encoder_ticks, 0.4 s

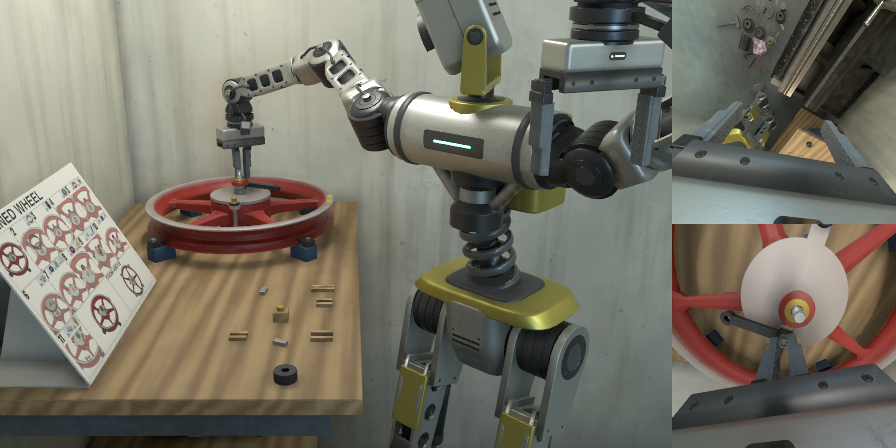R joints 59 125 -100 57 -55 72 -150, -24 -751 145, 0 0 -100, 97 -25 0, 12. L joints 161 60 -126 95 -55 115 -85, 340 350 433, 0 0 -100, 89 -46 0, 110. Torso joints 465. Base. Camera 1047 701 616, -66 -68 -32, -72 70 -1
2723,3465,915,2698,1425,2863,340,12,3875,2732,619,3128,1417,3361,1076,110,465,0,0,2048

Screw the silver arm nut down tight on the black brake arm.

2690,3458,907,2698,1457,2849,537,0,3875,2731,619,3128,1417,3361,1076,110,465,0,0,2048
